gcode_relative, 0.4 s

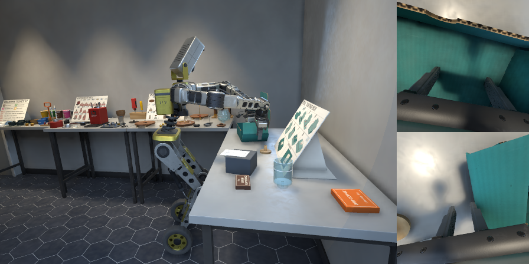R 506 -228 58, -1 36 -93, 0 93 36, 30. L 494 1 15, 0 0 -100, 0 100 0, 91. Base. Camera 221 -1572 418, -5 97 -23, 100 4 -6

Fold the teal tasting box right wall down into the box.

T1 G91 G1 X-0.1 Y13.0 Z20.3 A10.6 B-0.3 C0.0 S43.7
T2 G91 G1 X0.0 Y0.0 Z0.0 A0.0 B0.0 C0.0 S91.1
